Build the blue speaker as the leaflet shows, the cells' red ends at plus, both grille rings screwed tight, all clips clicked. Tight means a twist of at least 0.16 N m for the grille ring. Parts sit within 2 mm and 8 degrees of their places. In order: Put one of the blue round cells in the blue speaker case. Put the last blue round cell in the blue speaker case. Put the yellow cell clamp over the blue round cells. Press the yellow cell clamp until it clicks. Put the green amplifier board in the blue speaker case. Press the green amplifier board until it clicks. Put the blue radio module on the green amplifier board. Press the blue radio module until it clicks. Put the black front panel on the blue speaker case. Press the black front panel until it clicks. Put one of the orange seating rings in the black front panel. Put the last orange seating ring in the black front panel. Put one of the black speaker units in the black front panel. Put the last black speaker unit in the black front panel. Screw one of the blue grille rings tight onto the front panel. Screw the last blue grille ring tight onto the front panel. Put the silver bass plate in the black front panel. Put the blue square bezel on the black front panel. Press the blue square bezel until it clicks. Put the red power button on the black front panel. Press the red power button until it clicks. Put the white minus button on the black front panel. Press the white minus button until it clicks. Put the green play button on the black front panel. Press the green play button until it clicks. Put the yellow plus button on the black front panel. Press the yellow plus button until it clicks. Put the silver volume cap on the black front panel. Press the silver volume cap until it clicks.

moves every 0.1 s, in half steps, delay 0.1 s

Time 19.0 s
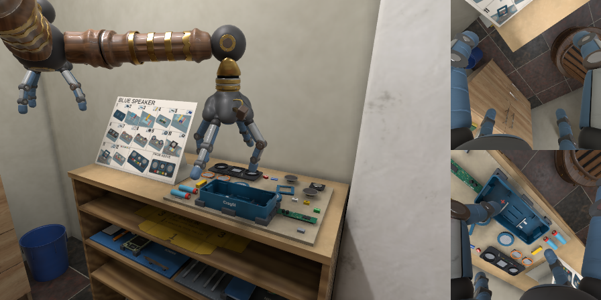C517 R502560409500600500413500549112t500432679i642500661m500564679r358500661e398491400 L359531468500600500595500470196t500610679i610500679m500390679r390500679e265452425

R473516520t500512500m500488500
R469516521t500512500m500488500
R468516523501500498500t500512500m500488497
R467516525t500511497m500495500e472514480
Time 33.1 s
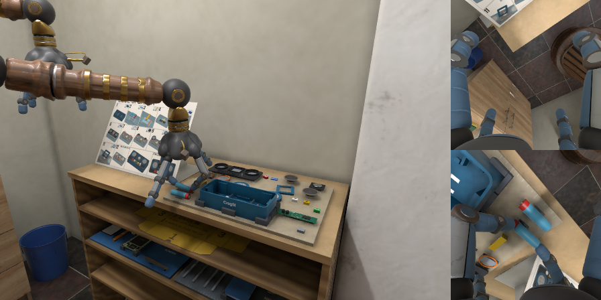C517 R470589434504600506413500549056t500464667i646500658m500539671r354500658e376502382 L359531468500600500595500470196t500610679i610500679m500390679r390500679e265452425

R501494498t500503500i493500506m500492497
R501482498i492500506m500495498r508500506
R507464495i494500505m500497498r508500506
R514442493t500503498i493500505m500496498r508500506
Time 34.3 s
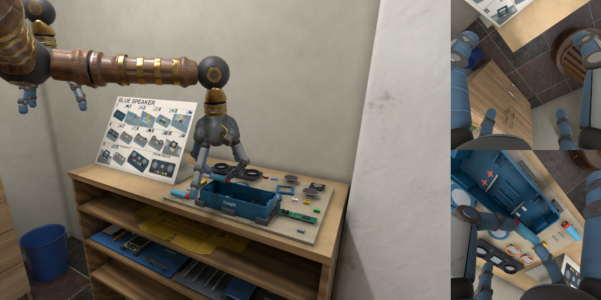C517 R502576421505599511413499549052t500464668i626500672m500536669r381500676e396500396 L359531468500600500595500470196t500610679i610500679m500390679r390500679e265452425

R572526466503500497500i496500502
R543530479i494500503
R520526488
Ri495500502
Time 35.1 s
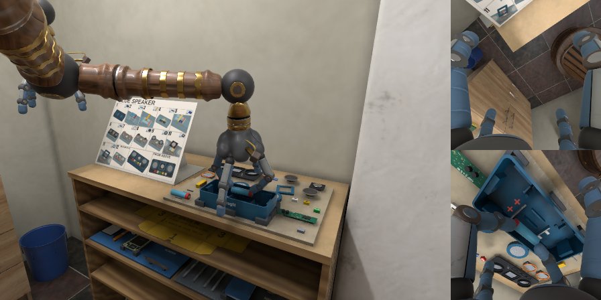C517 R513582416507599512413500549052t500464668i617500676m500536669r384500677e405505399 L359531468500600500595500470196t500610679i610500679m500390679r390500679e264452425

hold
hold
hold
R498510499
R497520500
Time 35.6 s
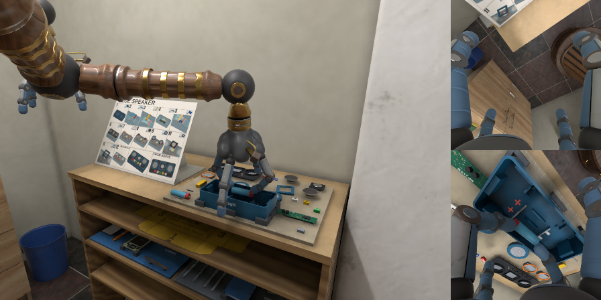C517 R513582416507599512413500549052t500464668i617500676m500536669r384500677e405506399 L359531468500600500595500470196t500610679i610500679m500390679r390500679e265452425

R497520500
R500516500
hold
hold
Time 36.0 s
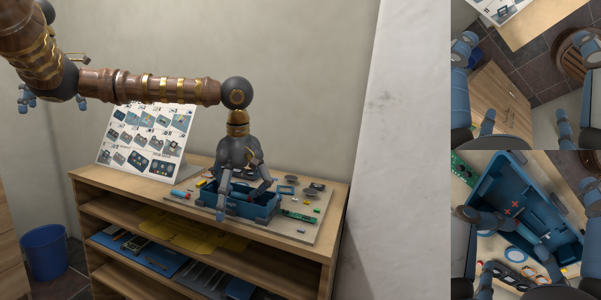C517 R513587417507599512413500549052t500464668i617500676m500536668r384500677e405507398 L359531468500600500595500470196t500610679i610500679m500390679r390500679e265452425

hold
Rt500503498m501496498
Rt500500501m500499500
R503498497t500499501m500501502
R503494497t500498503m500502503
R501482496t500497503m500503504
R500472497t500496506i507500497m500505507r493500497
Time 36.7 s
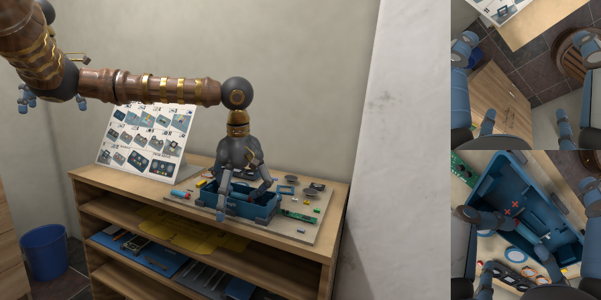C517 R513586417507599512413500549055t500462670i617500676m500537670r384500677e405506399 L359531468500600500595500470196t500610679i610500679m500390679r390500679e265452425

R501480498t500496506i516500491m500505505r483500491
R501492498t500497504i517500490m500504503r481500489
Ri516500489r485500490
Rt500499500i514500490r488500491
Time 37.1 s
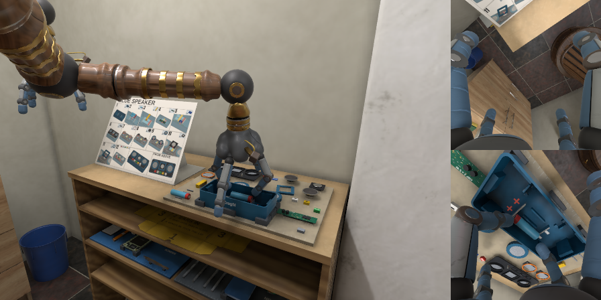C517 R513582417507599512413500549065t500457676i630500670m500542676r370500670e405505399 L359531468500600500595500470196t500610679i610500679m500390679r390500679e265452425

Ri511500492r489500491
Ri507500494
hold
R500498497i501500499r498500498
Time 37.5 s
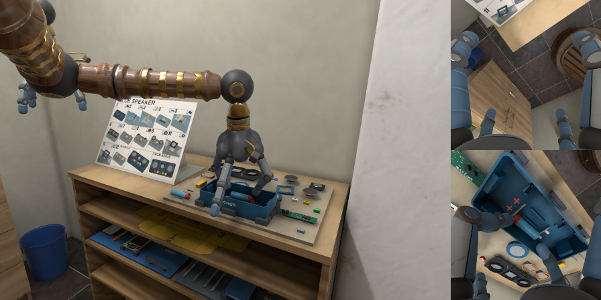C517 R513582417507599512413500549067t500457676i644500659m500543676r356500659e405505399 L359531468500600500595500470196t500610679i610500679m500390679r390500679e265452425

Ri503500497
Ri503500497r499500499
Ri505500496
Ri503500497
R501502498t500505494i505500496m500495493
R501506498499500502500t500509489m500490487
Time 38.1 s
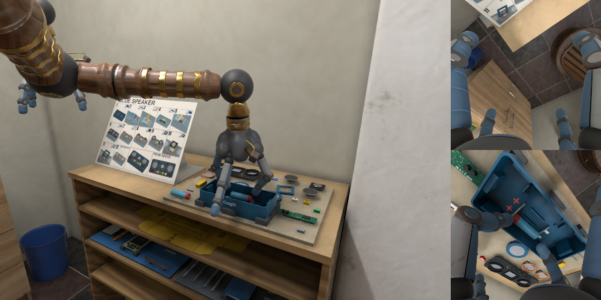C517 R513582417507599512413500549066t500457676i642500661m500543676r354500658e405505399 L359531468500600500595500470196t500610679i610500679m500390679r390500679e265452425

R503508497497500503500t500511491m500497499
R504510498497500503500t500509495i500500499m500488494r505500504
R504510498496500502500t500499500i502500498m500498496r499500500
R504508498496500502500t500497498m500500494
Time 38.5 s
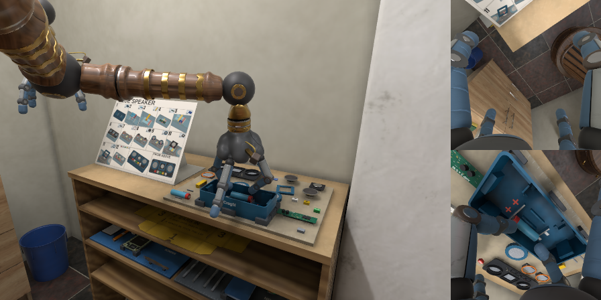C517 R513584417505599510413500549047t500468666i643500660m500535670r355500658e406505400 L359531468500600500595500470196t500610679i610500679m500390679r390500679e265452425

R504508498496500502500t500498497m500502497
R504508498496500502500t500502497
R503512500t500504500i502500498m500491496r502500502
R501518498t500509497i499500501m500482489r507500506e504516495
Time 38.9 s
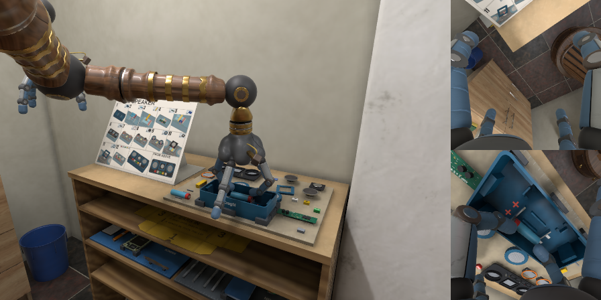C517 R513586417504600506413500549045t500467663i643500661m500532663r354500657e408506400 L359531468500600500595500470196t500610679i610500679m500390679r390500679e265452425

R501522496t500499500i503500497m501500500r499500500
R500526497t500497501i505500496m500507504r498500498
R498528499t500495502
R498532499t500495504m500511507
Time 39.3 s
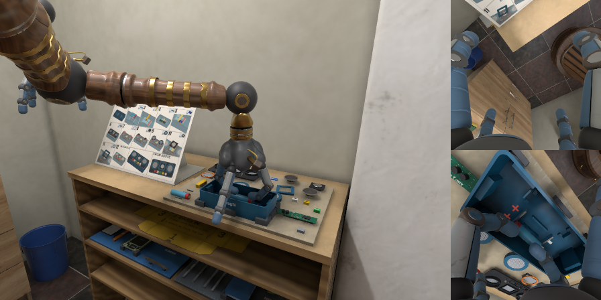C517 R514590417504600506413501549032t500472659i644500660m500523657r355500658e409509399 L359531468500600500595500470196t500610679i610500679m500390679r390500679e265452425

R498534499t500494506m500512508
Rt500493507m500514509
R498532499t500492509m500515511
Rt500492508m500512509
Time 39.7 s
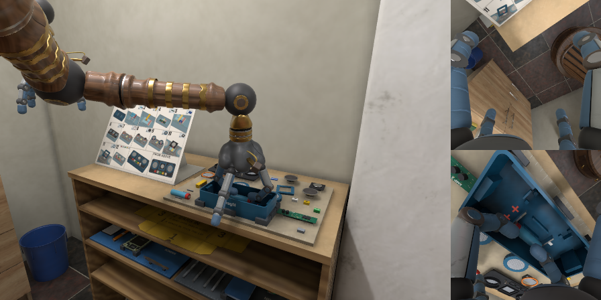C517 R514591417505600507413501549033t500472657i646500657m500524656r354500658e409509399 L359531468500600500595500470196t500610679i610500679m500390679r390500679e265452426

Rt500497505i497500503m500503505r503500503
R497520500i497500502m500505507
R498498499t500493513i499500501m500510513r501500501
R497464500t500488517i501500498m500516517r499500499
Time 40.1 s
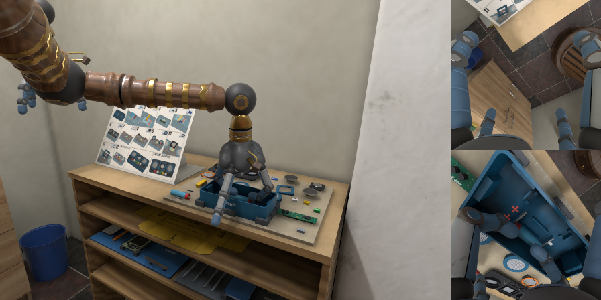C517 R514590417505600506413501549032t500472658i643500660m500523657r356500660e409508399 L359531468500600500595500470196t500610679i610500679m500390679r390500679e265452425

R496426499500500503500t500485516i503500498m500515513r498500498e494464511
R486408499t500489508m500513509r498500498e488458508
R470414499499500502500t500495503m500507505e476456504
R452440502t500498501e458468491
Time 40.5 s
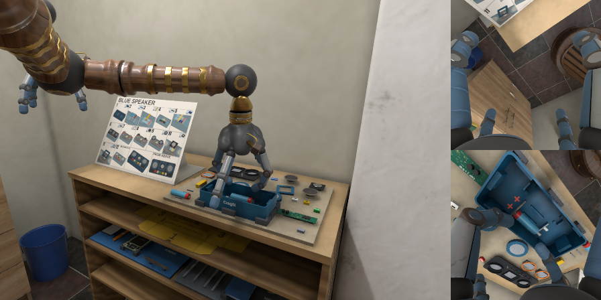C517 R511575417503600506413500549065t500457676i646500657m500541674r355500658e405500401 L359531468500600500595500470196t500610679i610500679m500390679r390500679e264452425

R430474507497500503500t500500499e443480479
R413498514495500503500t500500499e431490467
R404510516e422496456
R399512515497498503500e424496453
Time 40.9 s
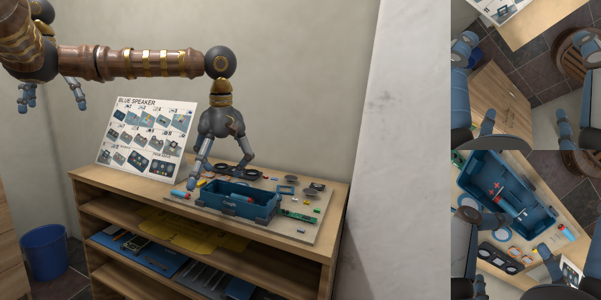C517 R494570420502600504413500549068t500456676i646500657m500544676r354500657e389497393 L359531468500600500595500470196t500610679i610500679m500390679r390500679e265452425

R398514514496498505500e430494453
R409522513495500503500e443498456
R430536510e458506463
R455546504497500503500e481520476
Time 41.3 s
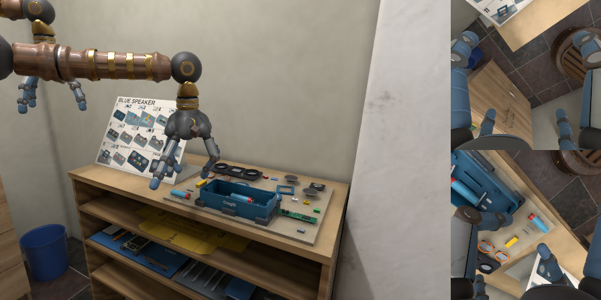C517 R473574423501600501413501549068t500456676i646500657m500544676r354500657e375497383 L359531468500600500595500470196t500610679i610500679m500390679r390500679e265452425

R479550501e496524489
R494538501
R501516498
hold
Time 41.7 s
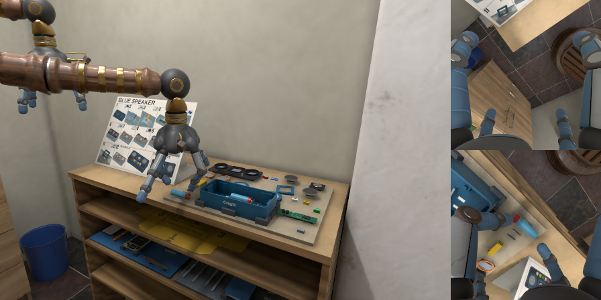C517 R468583424500600500413500549068t500456676i646500657m500544676r354500657e374500381 L359531468500600500595500470196t500610679i610500679m500390679r390500679e265452425

hold
hold
R501512498
R502526501
